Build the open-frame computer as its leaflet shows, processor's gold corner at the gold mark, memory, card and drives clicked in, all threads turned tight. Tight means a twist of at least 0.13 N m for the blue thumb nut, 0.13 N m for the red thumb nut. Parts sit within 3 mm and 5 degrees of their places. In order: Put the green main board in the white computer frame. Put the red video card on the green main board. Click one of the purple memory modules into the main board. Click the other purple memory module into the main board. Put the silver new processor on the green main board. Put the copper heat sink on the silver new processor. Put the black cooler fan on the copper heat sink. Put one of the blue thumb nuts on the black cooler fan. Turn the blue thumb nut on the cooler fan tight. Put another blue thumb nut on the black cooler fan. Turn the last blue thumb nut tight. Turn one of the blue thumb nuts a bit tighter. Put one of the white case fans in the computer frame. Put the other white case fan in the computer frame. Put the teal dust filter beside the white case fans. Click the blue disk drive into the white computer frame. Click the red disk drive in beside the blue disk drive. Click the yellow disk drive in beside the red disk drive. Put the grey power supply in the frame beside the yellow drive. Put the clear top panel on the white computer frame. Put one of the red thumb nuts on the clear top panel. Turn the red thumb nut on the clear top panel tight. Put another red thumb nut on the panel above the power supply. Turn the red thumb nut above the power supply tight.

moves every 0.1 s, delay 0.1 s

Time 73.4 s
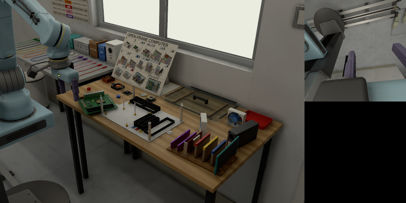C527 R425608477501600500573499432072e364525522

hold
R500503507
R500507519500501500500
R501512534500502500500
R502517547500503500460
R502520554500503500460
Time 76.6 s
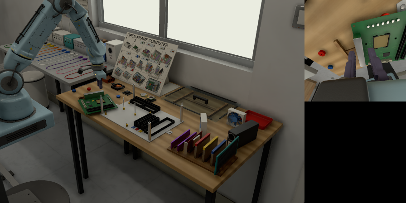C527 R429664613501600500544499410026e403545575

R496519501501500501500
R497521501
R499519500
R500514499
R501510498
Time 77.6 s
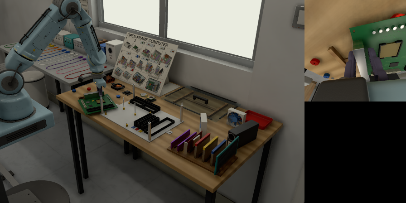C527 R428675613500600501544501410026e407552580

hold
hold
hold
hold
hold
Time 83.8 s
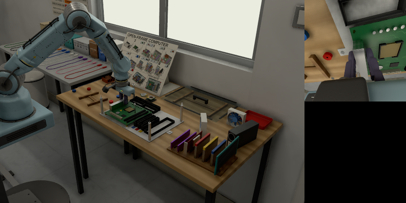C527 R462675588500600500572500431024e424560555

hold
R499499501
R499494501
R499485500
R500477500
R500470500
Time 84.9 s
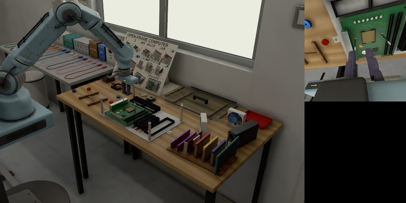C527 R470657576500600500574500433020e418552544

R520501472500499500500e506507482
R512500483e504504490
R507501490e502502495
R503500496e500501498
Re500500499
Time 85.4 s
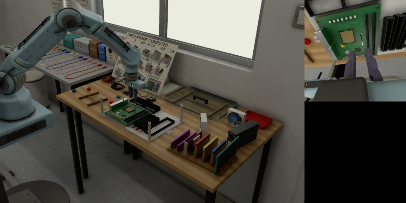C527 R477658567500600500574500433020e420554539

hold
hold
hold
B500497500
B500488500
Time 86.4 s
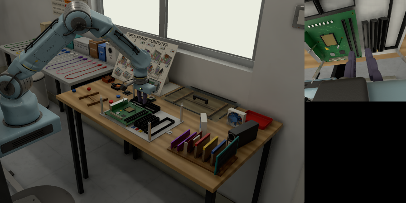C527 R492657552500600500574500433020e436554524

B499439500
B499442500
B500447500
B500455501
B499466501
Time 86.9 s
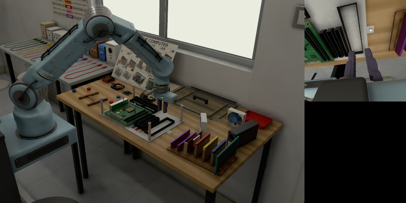C527 R515658532500600500575500433020e458554504

B499478500
B500490500
hold
hold
hold
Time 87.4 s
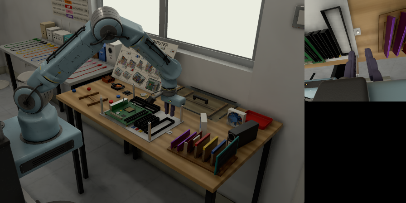C527 R518657528500600500575500433020e462554500

hold
hold
R508500490
R518500478
R528500465500499500500
R534500457
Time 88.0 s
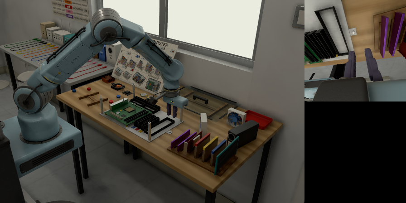C527 R524657522500600500575500434020e465557495

R538500453500499500500
R537501454
R530501463
R520501474
R511502486
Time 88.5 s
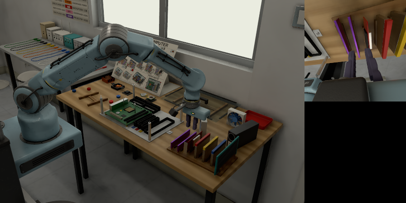C527 R542658499500600500576500435020e471568486

R505503494
hold
hold
R500500500
hold
R500502500
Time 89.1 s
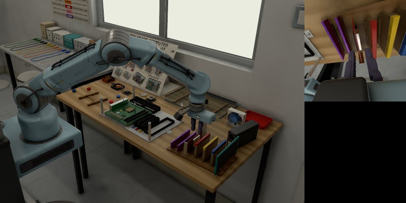C527 R544658496500600499576500435020e472570486

R499510500500499499500
R498520499
R499523499e506512495
R500521499
R501515499
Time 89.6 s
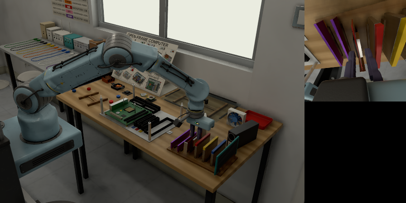C527 R543668496501600499576499435020e474574484

R501510499
R501505499
hold
hold
R500500500500500500481
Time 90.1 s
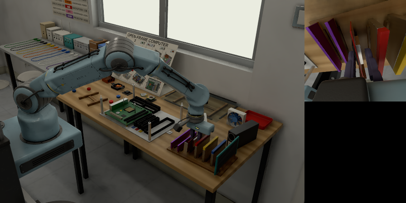C527 R544670496501600500576499435020e475576484

hold
hold
hold
hold
hold
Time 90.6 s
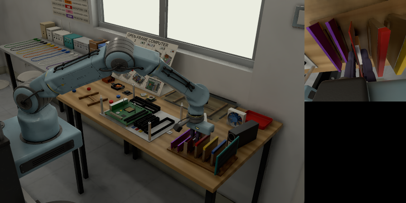C527 R544670496501600500576499435012e475576484

hold
hold
R501491500
R500481500
R499469501
R496462503500502500500
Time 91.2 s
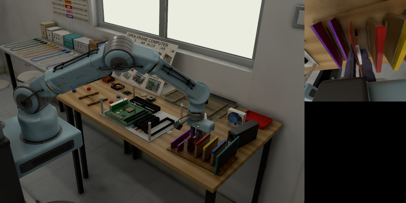C527 R543665496501600500576499435012e473572484

R486455510500505500500
R475455518500508500500
R463466526500515500500
R455483532500521501500e471464516
R451496535500525501500
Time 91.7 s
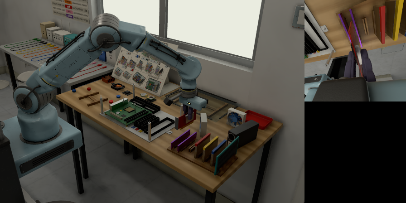C527 R531645505501600500563499423012e459552491

R449502536500529500500
R450505536500531500500
R450506536500532500500
R451505535500533500500
R451505535500533501500
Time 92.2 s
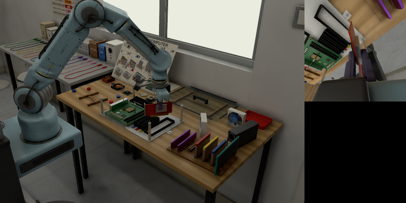C527 R504646524501600499512499401012e445539506

R451505535500533501500
R451505535500532500500
R450505536500531500500
R450507535500528500500e479492524
R451513534500525500500
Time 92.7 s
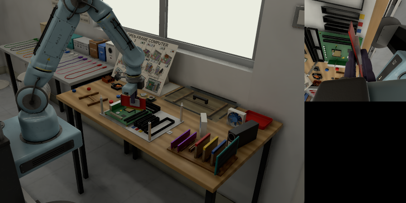C527 R476649544501600499454500411012e432533521

R456520531500520500500
R468527524500513501500
R480528514500507500500
R490522506500504500500
R497513503
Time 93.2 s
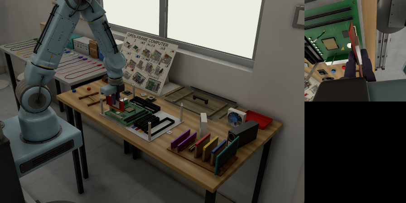C527 R458661556501600499432500427012e432537535

R500506500
hold
hold
hold
R500501500501500500500
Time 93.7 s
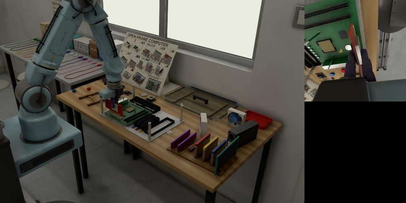C527 R458664557500600499431500427012e433538536

R501503500501499499500
R501505500501499499500
R500506500
R500505499
R500506500
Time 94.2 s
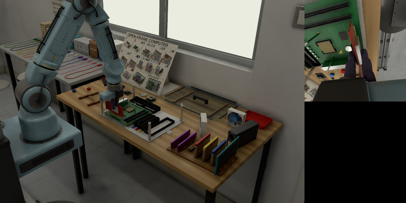C527 R458666557501600501432502427012e434539536

R500508500
R500511500
R500513500
R500515500
R501500501
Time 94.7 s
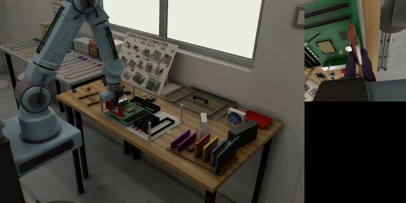C527 R458666557501600501432501427012e435539537

R500500500
R499501500
hold
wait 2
R500500499
R500499499
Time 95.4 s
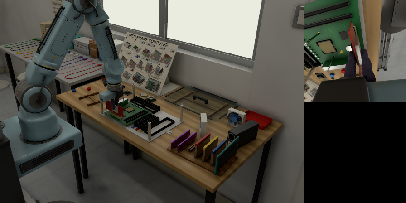C527 R458666557501600501432502427012e434539537

R500498499
R500499499
R500502500
R500505501
R500507499
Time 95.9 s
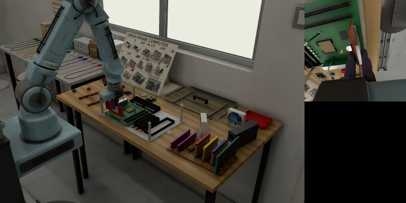C527 R458666557502600501432502427012e434539537

R500507499
R500509499
R500512499
R500514499
R500515499
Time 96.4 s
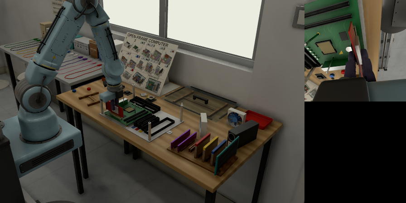C527 R458668557502600501432502427012e435540538

R500514499
R500516499
R501500500
hold
hold
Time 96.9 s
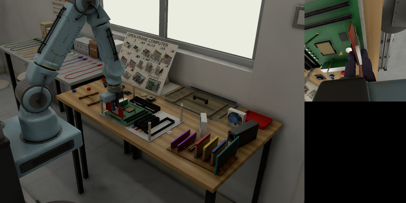C527 R459668557501600501432501427012e435540538

hold
hold
hold
R500500500
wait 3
R500500500500500500510
R500500500500500500505
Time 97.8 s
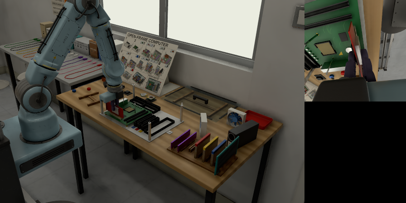C527 R458668557501600500432501427013e435540538

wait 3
R500500500
R501499500
R501492500
R501483500
R502474498500499500500
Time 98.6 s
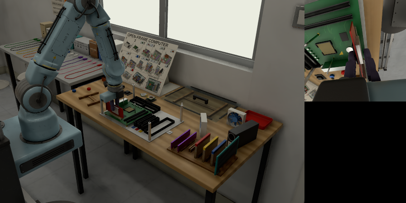C527 R459665557501600501432501427017e433538536

R506471496500497500500
R519479487500491500500
R535491477500484500497
R545501469500477500500
R547505467500472500500
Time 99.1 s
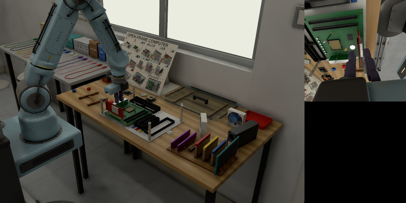C527 R470655550501600501446501416014e435535524

R545507469500469501500
R542507471500468500500
R541507472500468500500e527516469
R540507472500468500500e526518468
R540507472500468500500e524519470
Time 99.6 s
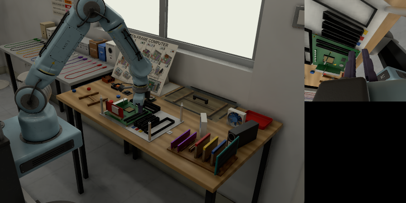C527 R493659533500600501501501400014e451544507

R540506472500468499500e522519472
R542506471499469499500e522522471
R544507469499469500500e523525471
R545508470500471500500e522527473
R544507470500475499500e520528476
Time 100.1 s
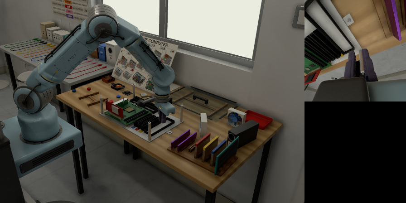C527 R516662517500600500557500418014e464556492

R534506476500482499500
R524505484500489500500
R513504492500494500500
R506504496
R502502499
